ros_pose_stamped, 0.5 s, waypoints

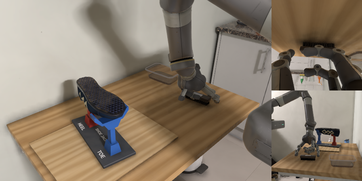R 537 -169 46, 14 -63 -77, 98 21 0, 144, tips 0 -85 176, 30 -21 134, 0 82 179, -30 -21 133. Base. Camera -43 613 588, 70 -52 -49, -60 -80 -1
pose: {position: {x: 0.5368, y: -0.1687, z: 0.0458}, orientation: {x: 0.590, y: 0.732, z: -0.213, w: 0.266}}
gripper: {position: 0.1441}
thumb: {thumb_x: 0.0000, thumb_y: -0.0851, thumb_z: 0.1760}
index: {index_x: 0.0303, index_y: -0.0210, index_z: 0.1336}
middle: {middle_x: 0.0000, middle_y: 0.0823, middle_z: 0.1788}
ring: {ring_x: -0.0303, ring_y: -0.0211, ring_z: 0.1331}
base: {forward: 0.0000, left: 0.0000, turn_left: 0.000}

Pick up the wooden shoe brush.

pose: {position: {x: 0.5384, y: -0.1699, z: 0.1078}, orientation: {x: 0.675, y: 0.672, z: -0.176, w: 0.249}}
gripper: {position: 0.1050}
thumb: {thumb_x: 0.0000, thumb_y: -0.0649, thumb_z: 0.1758}
index: {index_x: 0.0303, index_y: 0.0417, index_z: 0.1782}
middle: {middle_x: 0.0000, middle_y: 0.0597, middle_z: 0.1781}
ring: {ring_x: -0.0303, ring_y: 0.0418, ring_z: 0.1778}
base: {forward: 0.0002, left: 0.0000, turn_left: 0.000}
